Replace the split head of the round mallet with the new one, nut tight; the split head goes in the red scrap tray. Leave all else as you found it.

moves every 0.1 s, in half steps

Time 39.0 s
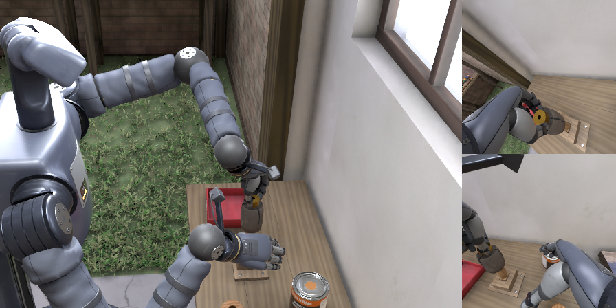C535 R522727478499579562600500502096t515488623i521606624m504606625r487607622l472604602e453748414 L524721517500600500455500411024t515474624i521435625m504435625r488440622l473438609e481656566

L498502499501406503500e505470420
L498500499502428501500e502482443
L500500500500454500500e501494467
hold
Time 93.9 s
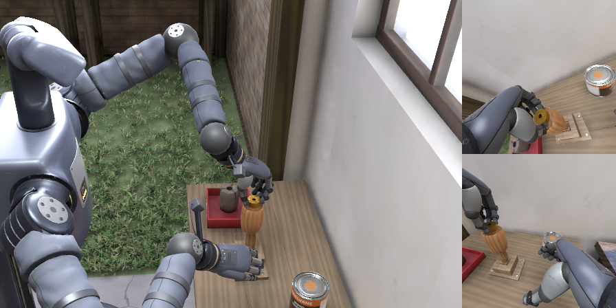C535 R511737478500582558600500500085t515497625i521596625m504596625r488597622l472597606e463704373 L524721516500600500404500473024t515473624i521433626m504434625r488439622l472437610e472645581

L497500501498602499500e462522584
L499500502498592499500e464510562
L499500502499584502500
L500500500499576502500e481514533
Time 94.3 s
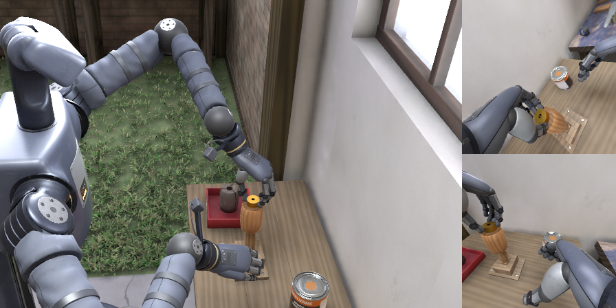C535 R511737478500582557600500500085t515497625i521596625m504596625r488597622l472597606e463704373 L523721516500600501410499543024t515473624i521433626m504434625r488439622l472437610e465649595

L502498501498568499500
L501498503498566499500
L502498501498568499500e507582526
L502498501498572499500e512604520
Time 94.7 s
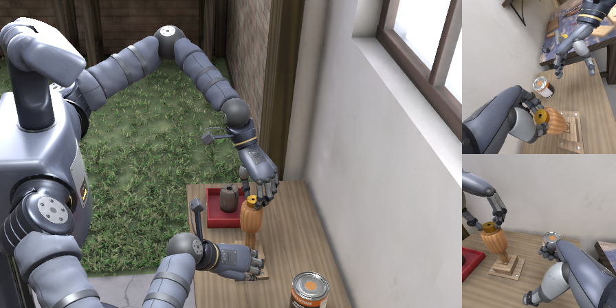C535 R511737478500582558600500500085t515497625i521596625m504596625r488597622l472597606e463704373 L523721516500600500442500582024t515473624i521433626m504434625r488439622l472437610e465659600

L501498503500576500500e521606497
L498500504501588498500e531596475
L499500502501598498500
L500498500498588499500
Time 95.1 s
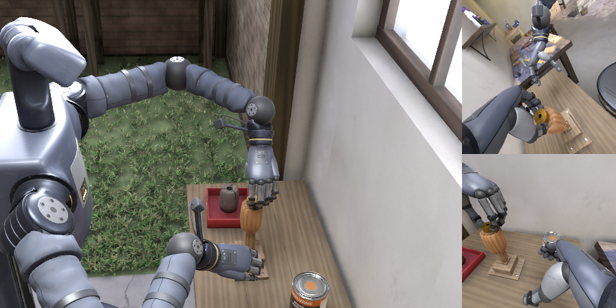C535 R511737478500582557600500500085t515497625i521596625m504596625r488597622l472597606e463704373 L523722517500600500503500600024t515473624i521433626m504434625r488439622l472437610e471678596

L500498500498566499500
L500498500501536498500
L498498499501512498500t502493499i500507498m500501500
L498498499500502500500
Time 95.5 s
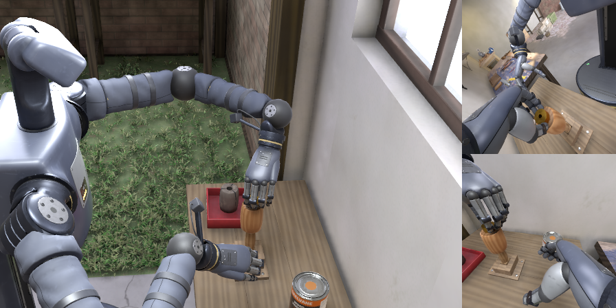C535 R511737478500582557600500500085t515497625i521596625m504596625r488597622l472597606e463704373 L523722517500600500533500594024t515473624i521433626m504434625r488439622l472437610e475680589

hold
Lt501492498
Lt501493499i499506499
Lt500497500i500502500m500501500
L500498500500498500500t500501500i500499500m500499500r500499500l500499500
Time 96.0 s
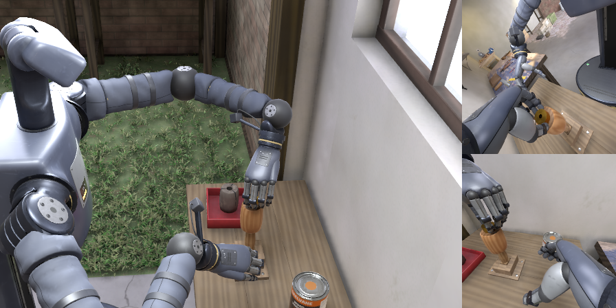C535 R511737478500582557600500500085t515497625i521596625m504596625r488597622l472597606e463704373 L523721517500600500533500594026t515474625i521432626m504434625r488439622l472437610e475680589

L500500500500494500500t500502500i500498500m500498500r500498500l500498500
L499500502500486500500t500503500i500497500m500496500r500496500l500496500
L497500501500470500500t500504500i500496500m500495500r500495500l500495500
L500500500500454500500t500505500i500496500m500495500r500489500l500489500e477490536
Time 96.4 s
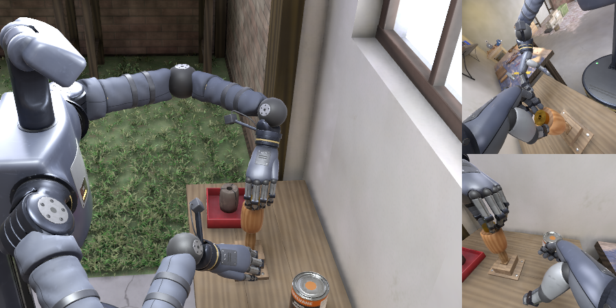C535 R511737478500582557600500500085t515497625i521596625m504596625r488597622l472597606e463704373 L523721517500600500517500599033t515478625i522429626m504430625r488435622l472432610e473680592

L500500500502430501500t500503500
Re501498498 L500500500502410501500e463462551
L498500499500410500500
L499498497498418499500t500499500e477450524
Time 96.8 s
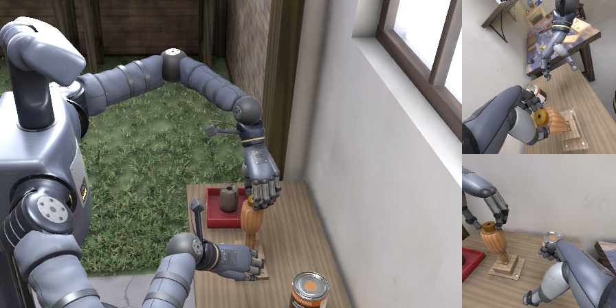C535 R511737478500582557600500500085t515497625i521596625m504596625r488597622l472597606e463703373 L523722517500600501456499590038t515480625i521427626m504427625r488426622l472424610e466673601

L499498497500422500500
L499498497500424500500e496448495
L501500498500424500500
L501500498499422502500
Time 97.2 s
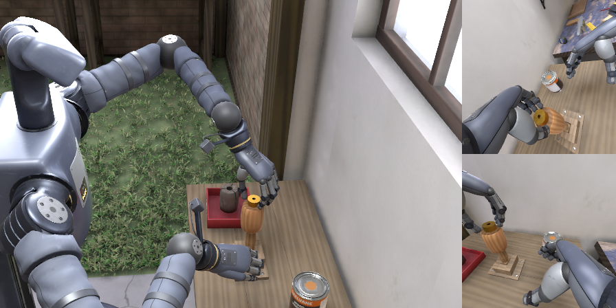C535 R511737478500582557600500500085t515497625i521596625m504596625r488597622l472597606e463703373 L523722516500600501415500552037t515479625i521427626m504427625r488426622l472424610e465663601

L501500498499414502500e524474463
L503500499500406500500
L503500499500400500500
L501500498502394501500e547486416
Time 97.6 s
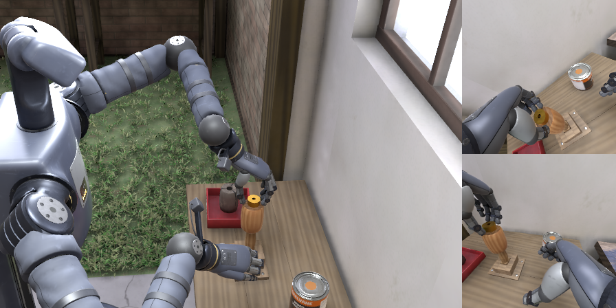C535 R511737478500582557600500500085t515497625i521596625m504596625r488597622l472597606e463704373 L523722516500600499401500484037t515479625i521427626m504427625r488426622l472424610e472659591

L503500499502392501500
L503500499502392501500e541498406
L500502500501392503500
L498502499501392503500e526496410
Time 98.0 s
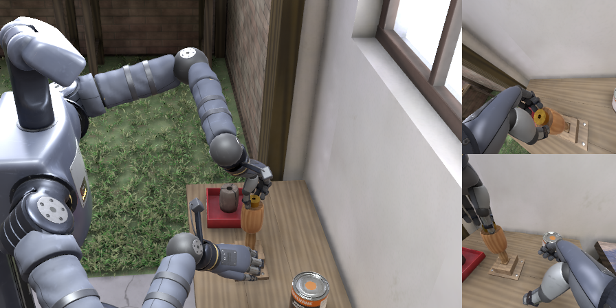C535 R511737478500582557600500500085t515497625i521596625m504596625r488597622l472597606e463703373 L524722516500600499444500417037t515479625i521427626m504427625r488426622l472424610e480659572

L498502499501392503500e514470406
L500498500501394503500e505462411
L500498500502412501500e500472430
L500498500500438500500
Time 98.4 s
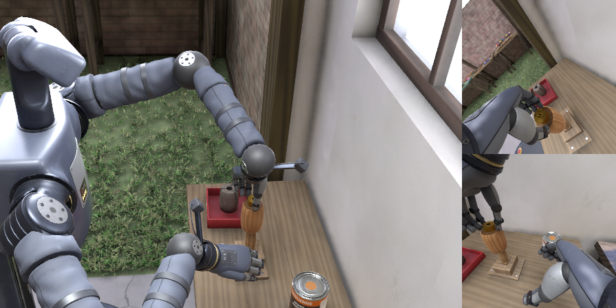C535 R511737478500582558600500500085t515497625i521596625m504596625r488597622l472597606e463703373 L524721516500600500511500401037t515479625i521427626m504427625r488426622l472424610e482652554

L499500502500466500500
hold
hold
hold
Lt500494500i500507500m500505500r500506500l500503500
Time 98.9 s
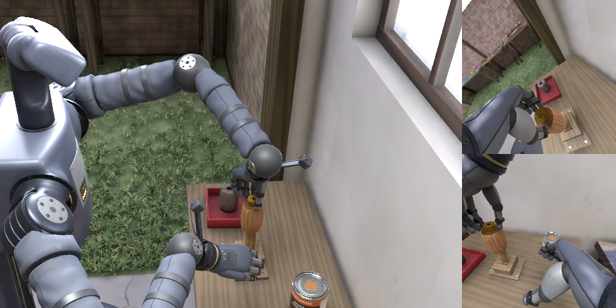C535 R511737478500582557600500500085t515497625i521596625m504596625r488597622l472597606e463703373 L524721516500600500521500402037t515479625i521427626m504427625r488426622l472424610e482654552

hold
Lt500494500i500507500m500505500r500506499l500504500
Li500501500m500506500r500506499l500504500
Lt500499499m500505500r500506500l500504500
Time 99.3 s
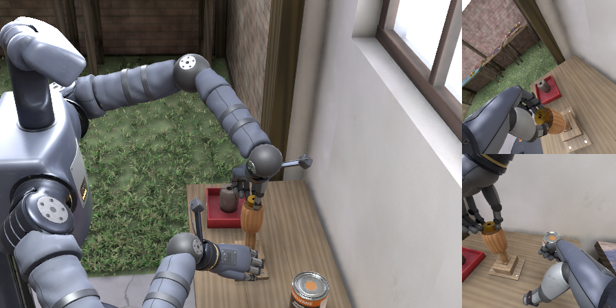C535 R511737478500582557600500500085t515497625i521596625m504596625r488597622l472597606e463703373 L524721517500600500521500402027t515475625i522432626m504433626r488433621l472428610e482654552

Lt500497499i499504499m500501500r500506500l500506500
Lt500492498i499507498m500500499r500504500l500508500
Lt501487497i499508498m500501498
L501498498500510500500
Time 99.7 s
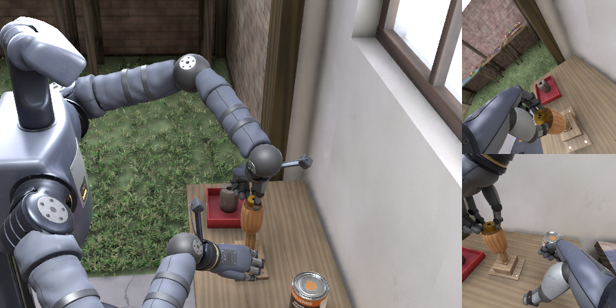C535 R511737478500582557600500500085t515497625i521596625m504596625r488597622l472597606e463703373 L524722517500600500521500402026t515474624i521433626m504433625r488439621l472437610e482654552

L501498498500530500500t501489498m501503499
L498498499498558499500t501490498e490474524
L498498499498586499500
L498498499500602500500
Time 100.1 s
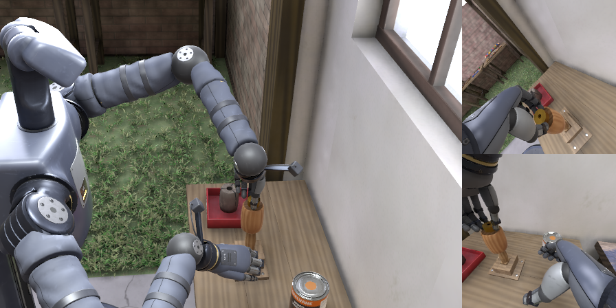C535 R511737478500582558600500500085t515497625i521596625m504596625r488597622l472597606e463704373 L524722516500600500479500402025t515473624i521433626m504433625r488439621l472438610e480649557

L498498499500608500500t500488497i500508498e476470569
L498500499498608499500t500487497i500509498m500504499
L498498499498608499500t500486497e467486587
L497498501498608499500
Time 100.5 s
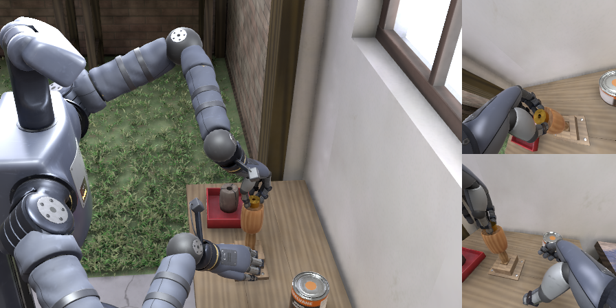C535 R511737478500582558600500500085t515497625i521596625m504596625r488597622l472597606e463704373 L524722516500600500414500448024t515473624i522433626m504433625r488439621l472438610e475645574

L497498501500608500500e461510595
L497498501500604500500
L499500502498594499500e465520572
L501500503497588501500e470506550
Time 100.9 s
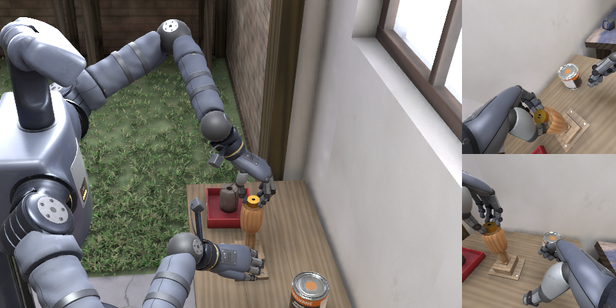C535 R511737478500582557600500500085t515497625i521596625m504596625r488597622l472597606e463703373 L523722516500600501403500523024t515472625i522433626m504433625r488439621l472438610e467648592

L501498503499578502500
L502498501498568499500
L502498501498564499500
L501498503498566499500e502566526
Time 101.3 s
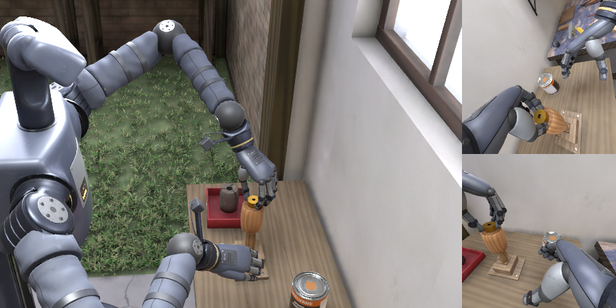C535 R511737478500582557600500500085t515497625i521596625m504596625r488597622l472597606e463703373 L523722516500600500429499570024t515472625i522433626m504433626r488439621l472438610e464652598

L500498500498570499500e512598520
L501498503498572499500e515606510
L500498504501580498500t502487496m500505498e525602486
L499500502501596498500
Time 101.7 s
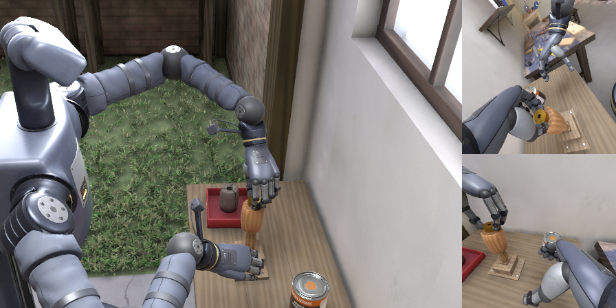C535 R511737478500582557600500500085t515497625i521596625m504596625r488597622l472597606e463703373 L523722517500600500476500597024t515472625i522434626m504433626r488439621l472438610e468674600

L500498500498594499500
L501498498498576499500
L500498500501550498500
L498498499501522498500
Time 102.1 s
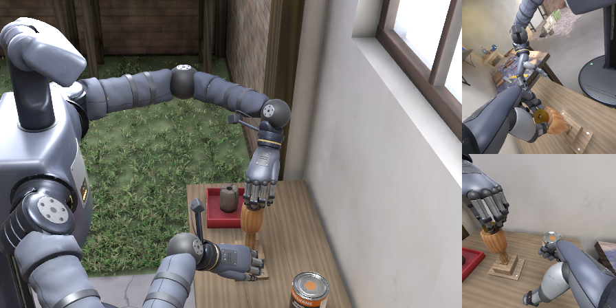C535 R511737478500582557600500500085t515497625i521596625m504596625r488597622l472597606e463704373 L523722517500600500532500595024t516472624i522434626m504433625r488439621l472438610e475680589

Lt500491498i499507498m500504499
hold
L500498500
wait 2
L500496500
hold
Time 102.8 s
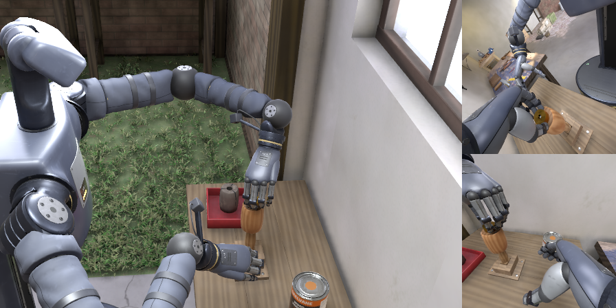C535 R511737478500582557600500500085t515497625i521596625m504596625r488597622l472597606e463704373 L523722517500600500534500594024t515473625i521434626m503434625r488439621l472438610e475680589

hold
Lt500495499i500503499m500502499
L500496500500498500500t500501500i500500501m500501500
L500498500500492500500t500502500i500498500m500498500r500498500l500498500
L498498499500486500500t500503500i500497500m500497500r500497500l500497500
L498500499500470500500t500503500i500496499m500496500r500495500l500495500
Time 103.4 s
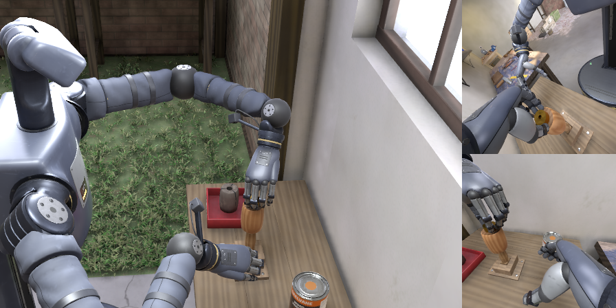C535 R511737478500582557600500500085t515497625i521596625m504596625r488597622l472597606e463704373 L523721516500600500528500596028t515476625i521432626m503432625r488438621l472436610e474680590

L499500502502450501500t500505500i500494500m500495500r500489500l500490500
L499500502502428501500i500496500r500490500l501489500e468478549
L500500500500410500500t500502500m501498500e464458549
L499500497498410499500
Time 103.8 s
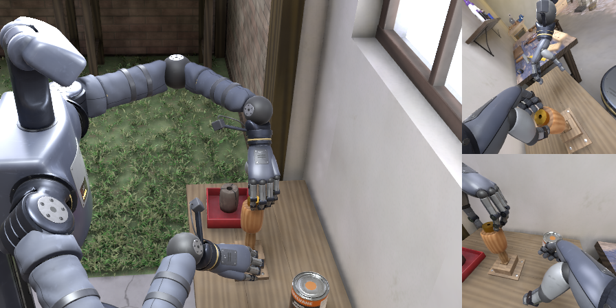C535 R511737478500582557600500500085t515497625i521596625m504596625r488597622l472597606e463703373 L523722517500600501477499597038t515480625i521427626m503427626r488427621l473425610e468675599

L497498496498418499500e478450520
L499500497500422500500
L501500498499424502500e496448494
L501500498499424502500
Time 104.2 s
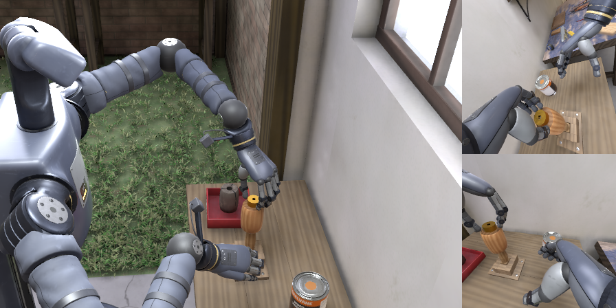C535 R511737478500582557600500500085t515497625i521596625m504596625r488597622l472597606e463703373 L523722516500600500427500568037t515480625i521427626m504427626r488427621l473424610e465664602

L500498500500422500500
L501500498502414501500e524474461
L503500499500404500500
L503500499500398500500
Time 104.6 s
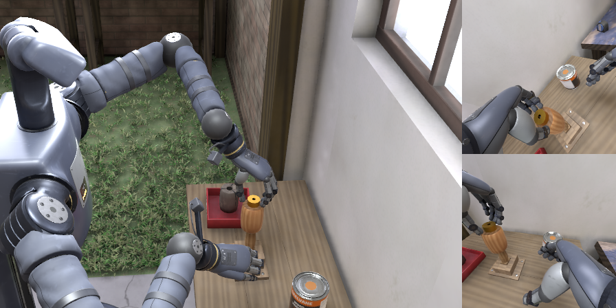C535 R511737478500582557600500500085t515497625i521596625m504596625r488597622l472597606e463704373 L523722516500600500401500511037t515480625i521427626m504427626r488427621l473424610e469659594

L503500499502394501500e546482414
L503500499501392503500
L501500498502392501500
L500502500501392503500e535510410
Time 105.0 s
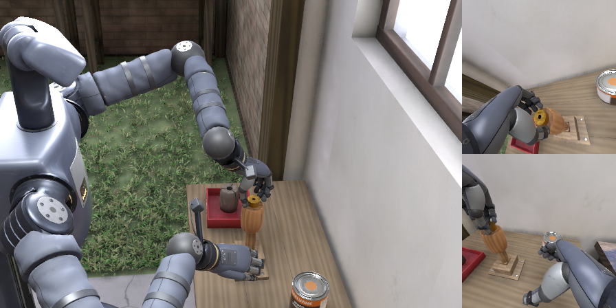C535 R511737478500582557600500500085t515497625i521596625m504596625r488597622l472597606e463703373 L524721516501600499423500436037t515480625i521427626m504427626r488427621l473424610e479657576

L500502500501392503500e526498410
L498502499501392503500e513474408
L498500499501396503500e506468413
L500496500502416501500e503484437
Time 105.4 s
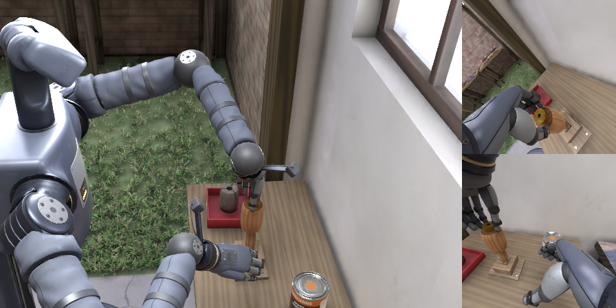C535 R511737478500582557600500500085t515497625i521596625m504596625r488597622l472597606e463704373 L524722516500600500493500400037t515480625i521427626m504427626r488427621l473424610e482653557

L500498500502440501500
L499500502500468500500
hold
hold
